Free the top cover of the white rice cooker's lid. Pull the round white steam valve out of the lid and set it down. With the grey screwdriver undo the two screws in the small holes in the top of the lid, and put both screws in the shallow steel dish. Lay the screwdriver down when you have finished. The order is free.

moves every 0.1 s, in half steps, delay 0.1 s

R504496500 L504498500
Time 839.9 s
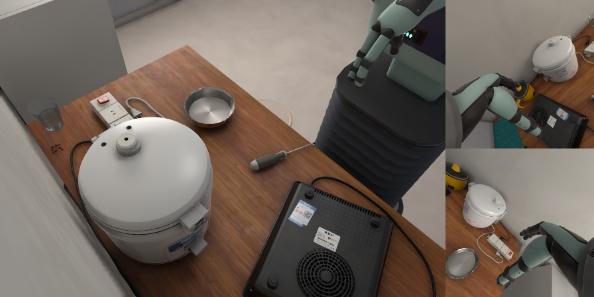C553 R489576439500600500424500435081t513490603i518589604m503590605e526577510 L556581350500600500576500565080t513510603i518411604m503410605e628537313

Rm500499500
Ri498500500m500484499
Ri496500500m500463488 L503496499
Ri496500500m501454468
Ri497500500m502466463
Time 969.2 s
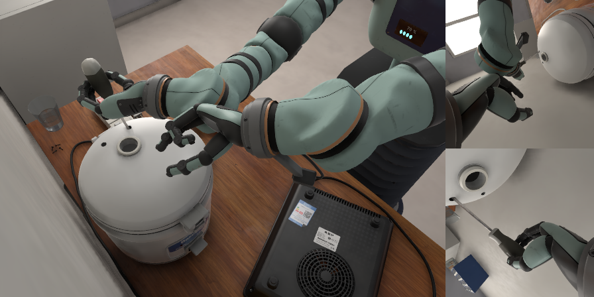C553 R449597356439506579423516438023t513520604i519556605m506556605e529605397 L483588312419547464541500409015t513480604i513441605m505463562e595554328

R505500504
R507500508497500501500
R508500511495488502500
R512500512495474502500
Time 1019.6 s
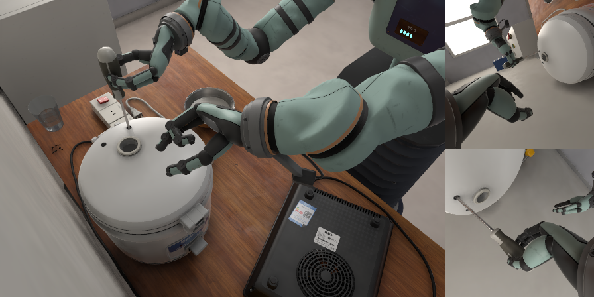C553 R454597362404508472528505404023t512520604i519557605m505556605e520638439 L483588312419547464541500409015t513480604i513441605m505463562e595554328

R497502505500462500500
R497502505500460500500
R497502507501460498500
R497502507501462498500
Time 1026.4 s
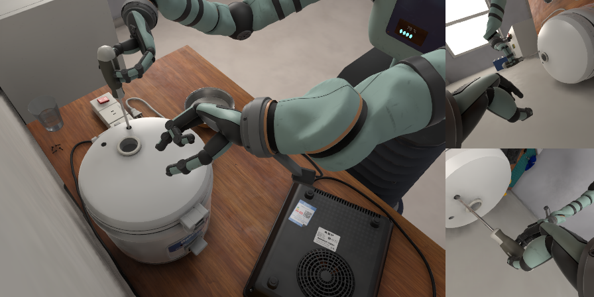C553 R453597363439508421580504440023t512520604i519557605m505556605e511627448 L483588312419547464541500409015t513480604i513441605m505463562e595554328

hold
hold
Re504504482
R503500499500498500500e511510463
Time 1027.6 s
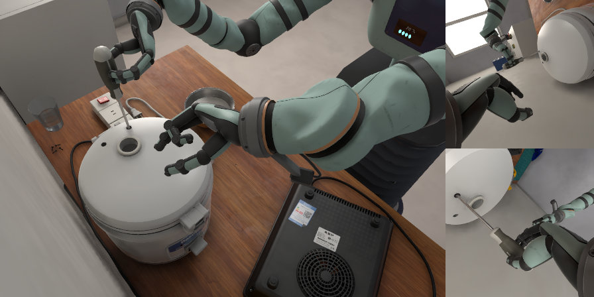C553 R452596362424511436565505424023t513520604i519557605m505556605e516632437 L482588312419547464541500409015t513480604i513441605m505463562e595554328

R503494479507590499500
R501496479506592501500
R497496479505594503500e552482401
R497496479507592503500e542460405
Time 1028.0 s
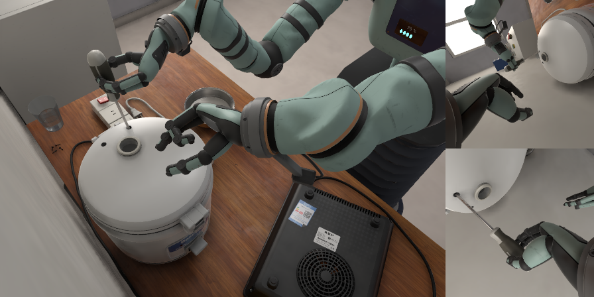C553 R450596359401514498503510401023t513520604i519557605m505556605e527637421 L483588312419547464541500409015t513480604i513441605m505463562e595554328

R497496479509592504500e532434407
R494496480509590504500e518406413
R497494483506576505500e503392430
R497496488506560505500
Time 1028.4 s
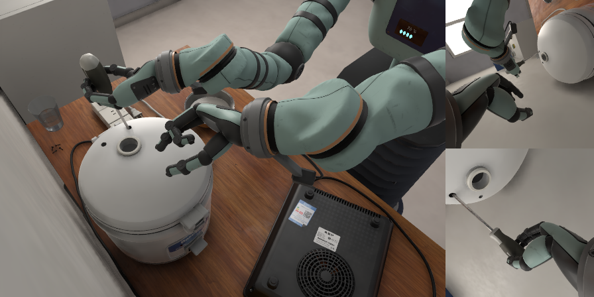C553 R449596357422510562440515421023t513520604i519556605m505556605e534623402 L483588312419547464541500409015t513480604i513441605m505463562e595554328

R498496495505540503500
R500494500
R503498504500502500500
R503504504500500500500
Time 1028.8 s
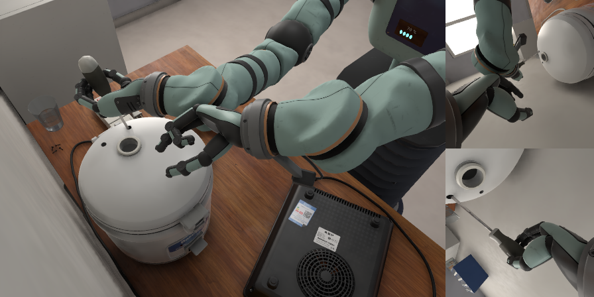C553 R448596356439506579423516439023t513520604i519556605m505556605e533605394 L483588312419547464541500409015t513480604i513441605m505463562e595554328

R503504504
hold
R504500502
hold
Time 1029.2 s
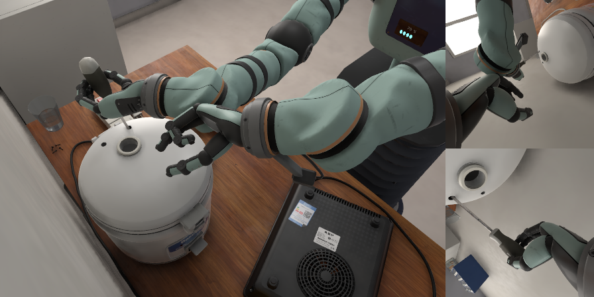C553 R448597356439506579423517439023t512520604i519556605m505556605e534605394 L483588312419547464541500409015t513480604i513441605m505463562e595554328

hold
R504498506
R507498508497500501500
R509500509495490502500
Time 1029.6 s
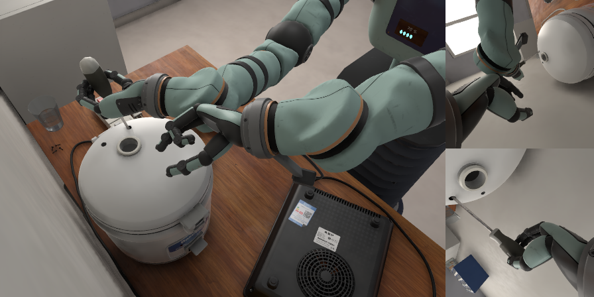C553 R449597356439506579423516439023t512520604i519556605m505556605e534605394 L483588312419547464541500409015t513480604i513441605m505463562e595554328

R512500512495474502500
R513500515495466502500
R512500517495464502500
R511502514495464502500
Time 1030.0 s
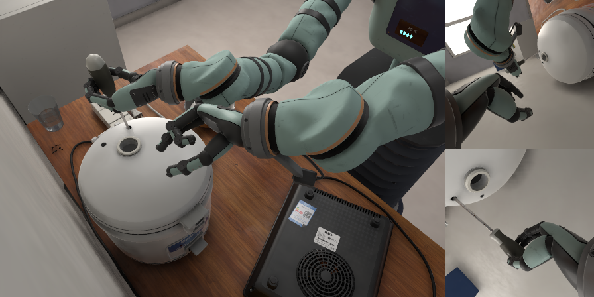C553 R451597358424509565437512424023t512520604i519557605m505556605e535619399 L483588312419547464541500409015t513480604i513441605m505463562e595554328

R511504514496464503500
R508502515496464503500
R508502515496464503500
R508504515496464503500
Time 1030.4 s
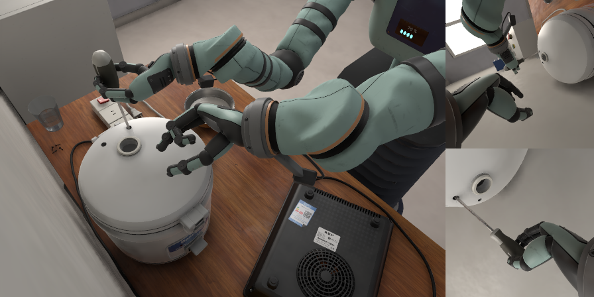C553 R452597360409509541460508409023t512520604i519557605m505556605e536632406 L483588312419547464541500409015t513480604i513441605m505463562e595554328

R508504515496462503500
R505502513497462501500
R501502512498462499500
R500504509500462500500
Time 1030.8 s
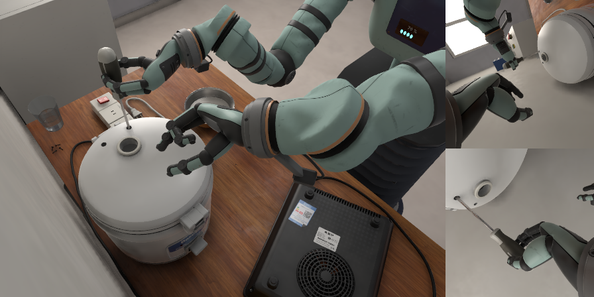C553 R454597361401508514487505401023t512520604i519557605m505556605e534639416 L483588312419547464541500409015t513480604i513441605m505463562e595554328

R500502509500462500500
R500502509500462500500
R498502508500462500500
R498502508501462498500
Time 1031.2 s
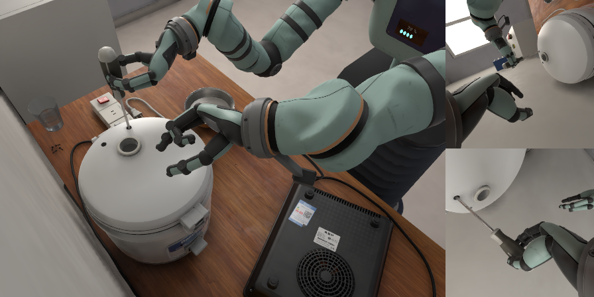C553 R454597362401508486515505401023t512520604i519557605m505556605e528641427 L483588312419547464541500409015t513480604i513441605m505463562e595554328

R498502508501460498500
R498502508500460500500
R497502507502462501500
R497502505501462498500
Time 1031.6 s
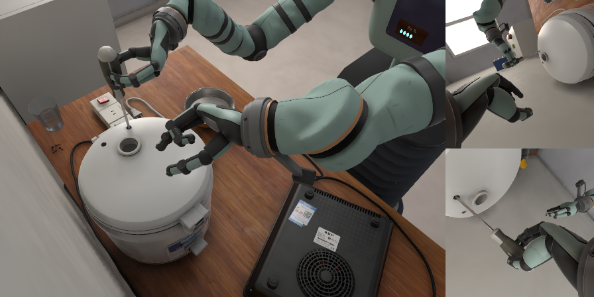C553 R454597362409508458542505409023t512521604i519557605m505556605e520638440 L483588312419547464541500409015t513480604i513441605m505463562e595554328

R497502505501462498500
R497502507500462500500
R497502507500460500500
R497500505502460501500
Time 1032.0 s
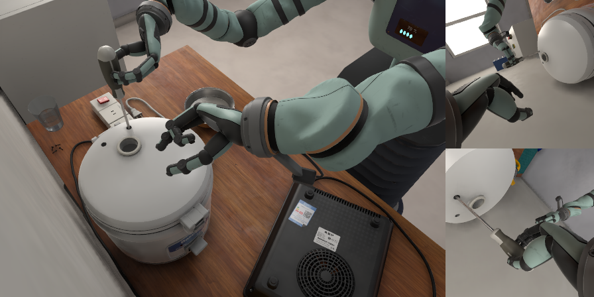C553 R454597363424508435565504425023t512521604i519557605m505556605e514633447 L483588312419547464541500409015t513480604i513441605m505463562e595554328

R496500505502462501500
R498502504500472500500
hold
R502500501
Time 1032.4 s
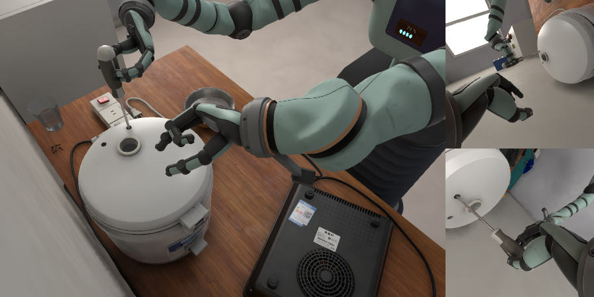C553 R453597363441508419581504441023t512520604i519557605m505556605e511626447 L483588312419547464541500409015t513480604i513441605m505463562e595554328

hold
hold
hold
R503500499e507504472
Re514510453
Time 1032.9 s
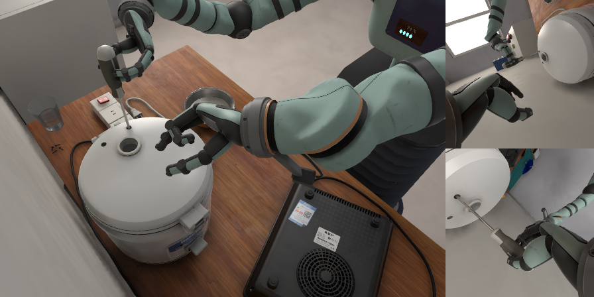C553 R453596363441508419581505442023t512520604i519557605m505556605e510626447 L483588312419547464541500409015t513480604i513441605m505463562e595554328

Re516510448
R503498499e511504459
R503492499e502496477
R504490497503512499500e505504489
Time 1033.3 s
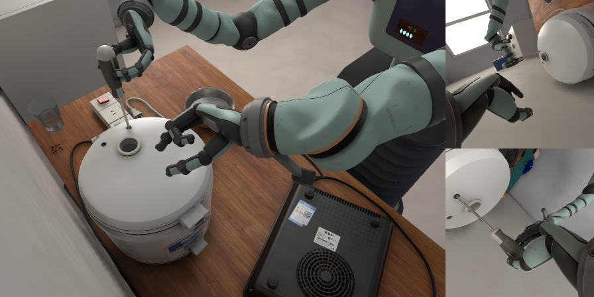C553 R453596363442508419581505442023t513520604i519557605m505556605e514628438 L483588312419547464541500409015t513480604i513441605m505463562e595554328

R505492494504534497500e518524491
R506494487505556498500e530538483
R506496483507576499500e542540460
R503494479507588499500e552530430
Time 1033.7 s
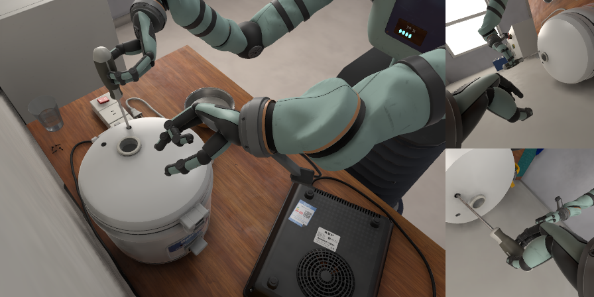C553 R452596361419512442559506419023t514520604i519557605m505556605e517633436 L483588312419547464541500409015t513480604i513441605m505463562e595554328

R501494479504592500500e564514400
R500496478506592501500e570494387
R497496479508594502500
R496496480507594503500
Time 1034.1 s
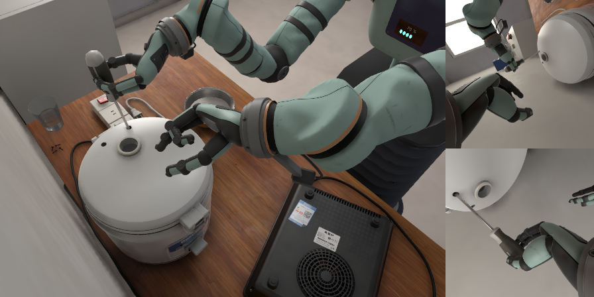C553 R450596359401514507494511401023t514520604i519557605m505556605e530636417 L483588312419547464541500409015t513480604i513441605m505463562e595554329

R497498479508592506500
R496496480508582506500t501516496
R496494485506566505500
R495496491507552503500
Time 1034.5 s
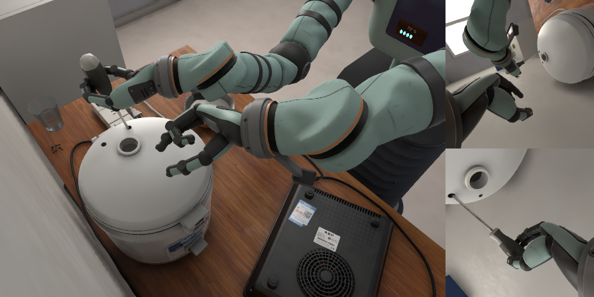C553 R449596357426509566435515425023t512520604i519556605m505556605e536621399 L483588312419547464541500409015t513480604i513441605m505463562e595554328

R499496497504528502500
R504496502500508500500
R503500504501500498500
R503504504
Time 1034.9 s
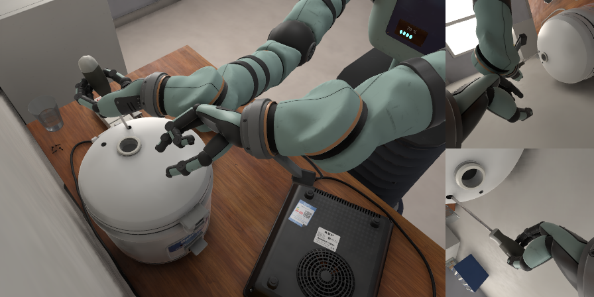C553 R448596356439506579422516439023t512520604i519556605m505556605e535604393 L483588312419547464541500409015t513480604i513441605m505463562e595554328

R503504504
hold
hold
Rt504516496i500493499m500493498
R505498507497500501500
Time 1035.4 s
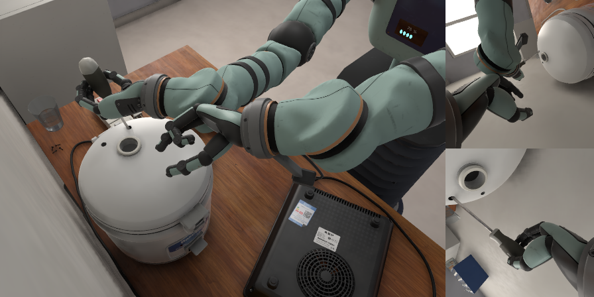C553 R448597356439506579423517439023t512520604i519556605m505556605e535605393 L483588312419547464541500409015t513480604i513441605m505463562e595554328

R508498511496496503500
R512500512495482502500
R514500513495470502500
R513500515495466502500
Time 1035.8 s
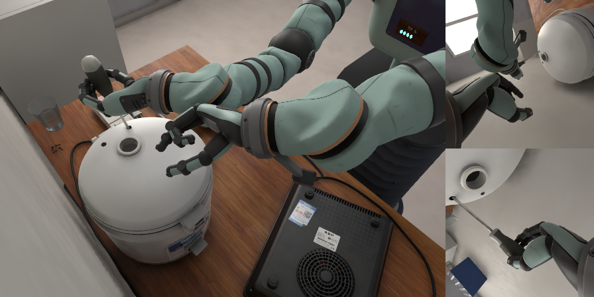C553 R449597357434508574427514433023t512521604i520557606m505556605e536613395 L483588312419547464541500409015t513480604i513441605m505463562e595554328

R511502514495464502500
R511502514496464503500
R511502514496464503500
R509504513496462503500
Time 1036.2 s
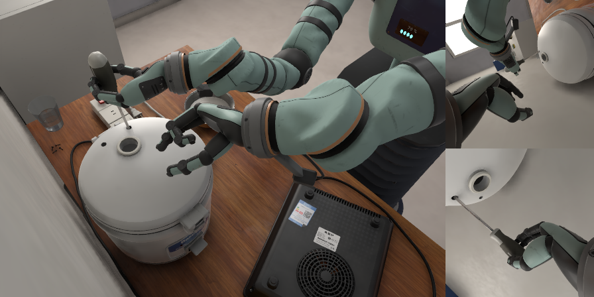C553 R452597359416509554447510416023t512521604i520557606m505557605e539628401 L483588312419547464541500409015t513480604i513441605m505463562e595554328

R508504515496462503500
R508502515496464503500
R506502514496464503500t505515496i499492497
R503502512497462501500
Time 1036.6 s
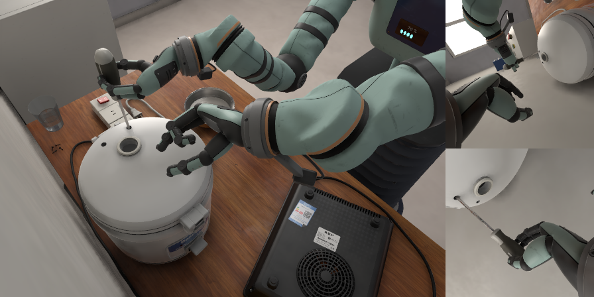C553 R453597361404508528473506404024t512521604i520557606m505557605e539637409 L483588312419547464541500409015t513480604i513441605m505463562e595554328

R502502510500462500500
R500502509501462498500
R498502508501462498500
R498502508500462500500
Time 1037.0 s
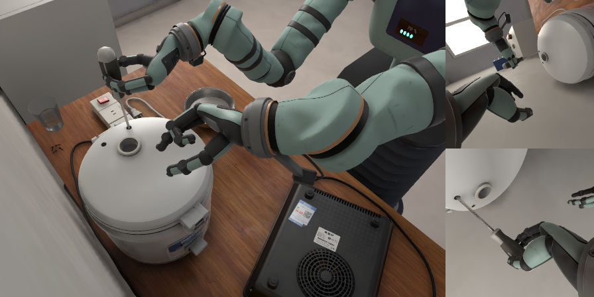C553 R454597362400508500500505400024t512521604i520557605m505557605e534641419 L483588312419547464541500409015t513480604i513441605m505463562e595554328

R499502506500460500500
R499502506501460498500
R498502508501462498500t506515496
R498502508500462500500
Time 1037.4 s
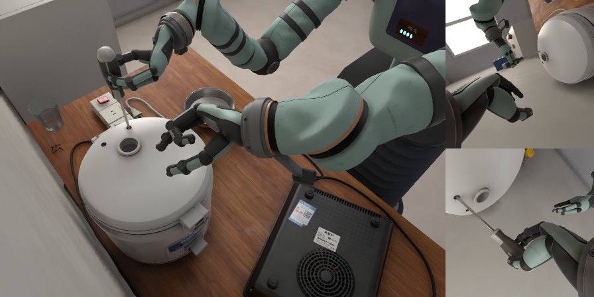C553 R454597362404508472528505404024t512521604i520557605m505557605e526641430 L483588312419547464541500409015t513480604i513441605m505463562e595554328

R499502506500460500500
R497502505501460498500
R497502505501462498500
R497502505500462500500
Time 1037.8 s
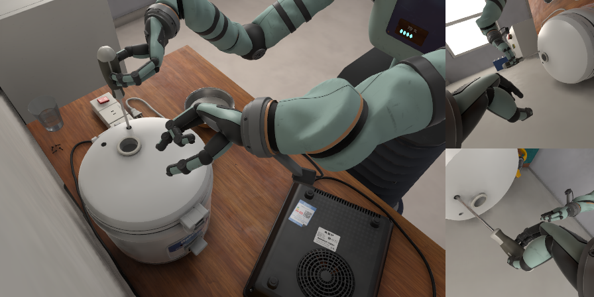C553 R454597362416508446554505416024t512521604i520557605m505557605e518637440 L483588312419547464541500409015t513480604i513441605m505463562e595554328

R497502505500460500500
R497500505501460498500
R497500505502466501500
R499500502502480501500
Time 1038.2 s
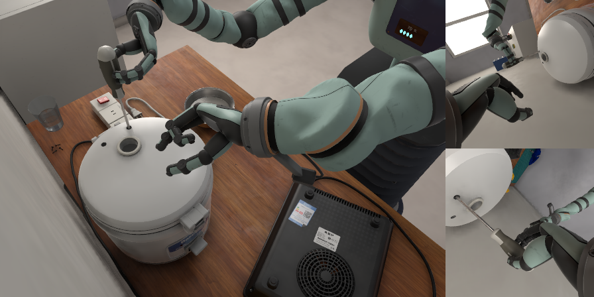C553 R453597363435508425576504435024t512521604i520557605m505557605e513630444 L483588312419547464541500409015t513480604i513441605m505463562e595554328

hold
R503502499500498500500
hold
hold
